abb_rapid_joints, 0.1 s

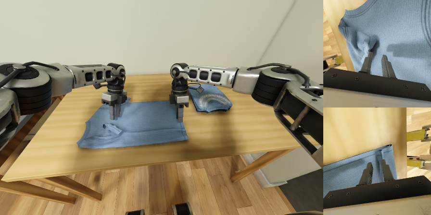R joints 81 24 -95 69 -78 96 -44, 456 -134 840, -39 0 -92, -92 1 39, 25. L joints 89 8 -120 42 -67 94 -89, 515 169 831, -37 21 -91, 79 -44 -42, 25. Torso joints 376. Base. Head -7 45. Camera 121 -10 1252, 71 -9 -70, -12 -99 0
T_ROB_R: MoveAbsJ [81.3,23.8,-94.7,69.0,-78.0,95.8,-44.0], vmax, fine, tool0;
T_ROB_R: g_MoveTo 24.5;
T_ROB_L: MoveAbsJ [88.9,7.9,-120.2,42.0,-67.0,94.4,-89.0], vmax, fine, tool0;
T_ROB_L: g_MoveTo 25.0;
Set_torso [376.2];
Set_base [0.0,0.0,0.0];
Set_head [-7.0,44.6];

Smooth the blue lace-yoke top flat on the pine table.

T_ROB_R: MoveAbsJ [83.1,26.7,-94.5,75.6,-81.6,91.7,-40.7], vmax, fine, tool0;
T_ROB_R: g_MoveTo 27.6;
T_ROB_L: MoveAbsJ [92.1,12.7,-118.8,50.3,-68.5,87.8,-87.5], vmax, fine, tool0;
T_ROB_L: g_MoveTo 29.5;
Set_base [-0.2,0.0,0.0];
